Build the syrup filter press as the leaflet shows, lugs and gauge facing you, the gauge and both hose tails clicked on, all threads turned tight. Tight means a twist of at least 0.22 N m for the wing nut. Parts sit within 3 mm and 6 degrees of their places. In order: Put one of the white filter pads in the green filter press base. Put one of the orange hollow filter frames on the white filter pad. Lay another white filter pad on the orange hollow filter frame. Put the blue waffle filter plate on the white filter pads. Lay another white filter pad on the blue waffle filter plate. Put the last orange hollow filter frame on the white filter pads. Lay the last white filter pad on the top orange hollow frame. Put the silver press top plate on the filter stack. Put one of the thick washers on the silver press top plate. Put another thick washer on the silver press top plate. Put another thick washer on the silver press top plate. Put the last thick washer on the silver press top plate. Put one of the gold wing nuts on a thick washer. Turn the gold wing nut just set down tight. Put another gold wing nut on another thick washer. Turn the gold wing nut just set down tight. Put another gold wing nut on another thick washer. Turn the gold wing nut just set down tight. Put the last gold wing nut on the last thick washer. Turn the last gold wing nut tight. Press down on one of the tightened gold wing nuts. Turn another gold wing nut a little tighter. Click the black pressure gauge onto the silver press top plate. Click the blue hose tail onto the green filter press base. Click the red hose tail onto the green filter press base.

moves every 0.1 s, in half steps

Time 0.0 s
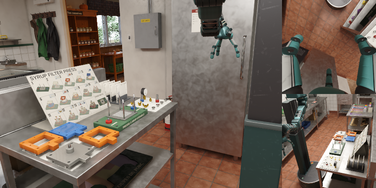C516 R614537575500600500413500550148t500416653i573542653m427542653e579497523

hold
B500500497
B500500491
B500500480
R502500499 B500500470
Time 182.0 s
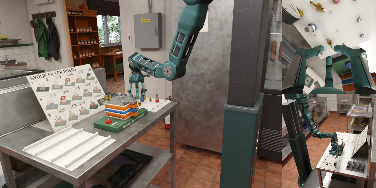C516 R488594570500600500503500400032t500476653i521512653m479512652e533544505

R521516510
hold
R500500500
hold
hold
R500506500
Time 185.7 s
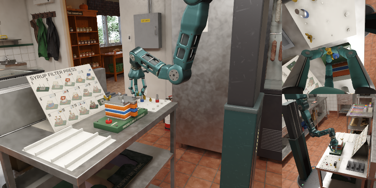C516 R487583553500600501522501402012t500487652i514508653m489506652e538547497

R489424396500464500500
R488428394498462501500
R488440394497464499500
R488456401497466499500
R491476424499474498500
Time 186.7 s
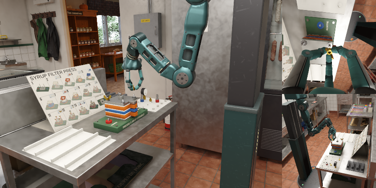C516 R483567522500600501556501417012t500486652i514508653m489507652e542549488

R500502500i490495495
R499506498
R499510498501500497500
R500510500502500496500
R498510501i490496495
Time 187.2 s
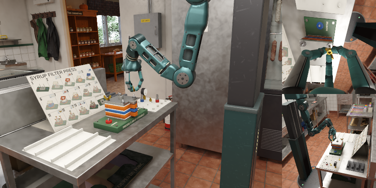C516 R483569522502600502556500417012t500486652i514508653m489507653e543549487

R499512498i490496495
R499512498i490496495
R500512500i489496495
R500512500i489496495
R500512500i489496495
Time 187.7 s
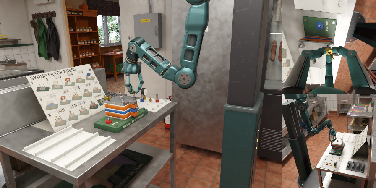C516 R483572521502600502556500417013t500486652i514508653m489507652e544549487

R500510500t500507497i489496495
R502510499i489496495
R500512500i489496495
R500512500i489496495
R500510500i489496495
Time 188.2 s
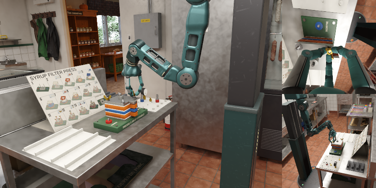C516 R483575521502600502556500417012t500487652i514508653m489507652e546549486

R500506500i489496495
Ri488496495
Rt500508496i487495494m507496497
Rt500509496i486495493m508495496
Rt500507497i489496495m507496497
Rt500502499i496499498m502499499
R500500500t500499500i501500500m499500500
Rt500498500i501501500m499501500
R498500501t500498500i502501500m498501500
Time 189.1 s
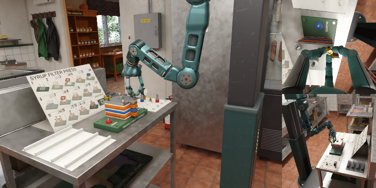C516 R483575521502600502556500417016t500485652i516509653m487507653e546549486

R499498503t500497500i502501500m498501500
R499496506498500501500t500494500i504503500m494503500
R497496514t500489500i508505499m490506500
R498498521499502503500t500485500i512507499m486508500
R498500528499502503500t500483500i515508500m484509500
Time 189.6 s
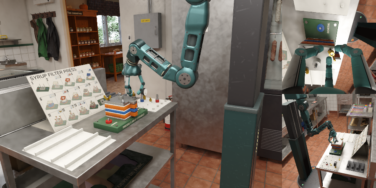C516 R483574525501600501556500417041t500471652i525515652m476514653e545549487

R500500532498500501500t500482500i516509500m484509500
R503500537t500482500i516509500m484510500
R507502539t500484500i515508500m485509500
R511500536i509505500
R513500533
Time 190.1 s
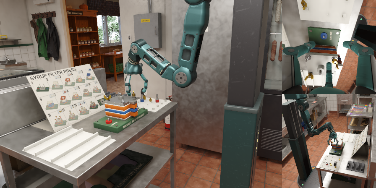C516 R484574534500600500556500417088t500448653i545526653m455526653e543549490

R514502524
R514502517
R510502508
hold
hold
hold
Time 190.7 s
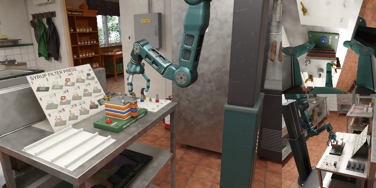C516 R487575537500600500556500417089t500447652i546526653m454527653e544549490

R510500508
R525500512
R542500498
R549500476
R532502456498498501500m502499500
